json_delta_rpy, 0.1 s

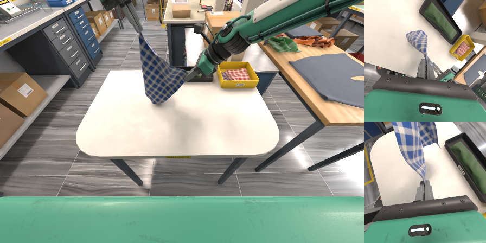R 598 -23 174, 20 62 -76, 96 -28 3, 2. L 631 142 337, 17 -28 -95, 44 -84 32, 2. Base. Head 0 52. Camera 130 0 489, 61 0 -79, 0 -100 0

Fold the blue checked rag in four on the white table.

{"right": {"grip": 0.00}, "left": {"position": {"x": -0.6, "y": 0.0, "z": -0.3}, "rotation": {"roll": 0.2, "pitch": 0.1, "yaw": 0.2}, "grip": 0.00}}
